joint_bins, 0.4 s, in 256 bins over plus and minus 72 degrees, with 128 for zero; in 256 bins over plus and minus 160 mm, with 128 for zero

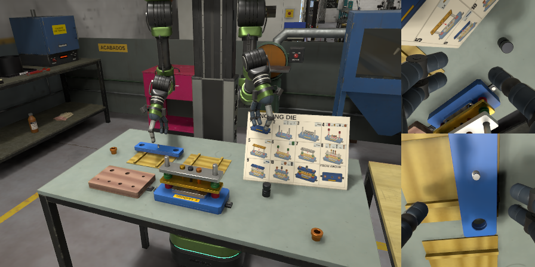R joints -22 -21 130 -16 -73 -155, 370 -136 986, -1 1 -100, -100 5 1, 82, tips 0 -50 146, 12 49 147, -12 49 147. L joints 13 5 131 -18 -99 -161, 461 339 1123, 0 0 -100, 77 64 0, 41, tips 0 29 145, 12 -28 146, -12 -29 147. Torso joints 755. Base. Camera 1504 453 1540, -87 -29 -40, -31 95 -2

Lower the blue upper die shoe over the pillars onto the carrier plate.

130 124 123 128 137 128 164 128 128 128 128 128 128 128 128 128 128 128 128 128 128 128 82 128 128 128 128 128 128 128 128 128 128 128 128 128
